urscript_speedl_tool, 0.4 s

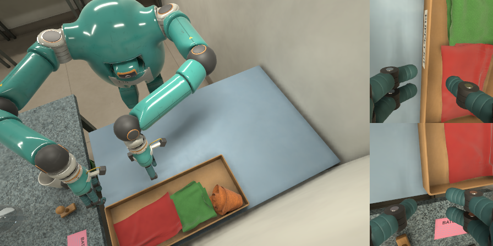R -333 672 69, 12 96 -27, 38 -29 -88, 30, tips 0 -24 146, 12 23 146, -12 23 146. L -151 670 150, 11 96 -26, 40 -29 -87, 30, tips 0 24 145, 12 -23 147, -12 -23 147. Base. Camera 833, -5 89 45, 100 5 0

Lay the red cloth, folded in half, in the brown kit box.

speedl(in_tool([-0.001, -0.038, -0.031, 0.14, 0.01, 0.00]), a=5) # right
rq_move(193) # right
set_thumb([0.000, 0.000, 0.000]) # right
set_index([0.000, 0.000, 0.000]) # right
set_middle([0.000, 0.000, 0.000]) # right
speedl(in_tool([0.001, -0.039, -0.030, 0.16, 0.03, 0.02]), a=5) # left
rq_move(193) # left
set_thumb([0.000, 0.000, 0.000]) # left
set_index([0.000, 0.000, 0.000]) # left
set_middle([0.000, 0.000, 0.000]) # left
set_base([0.000, 0.000, 0.000])
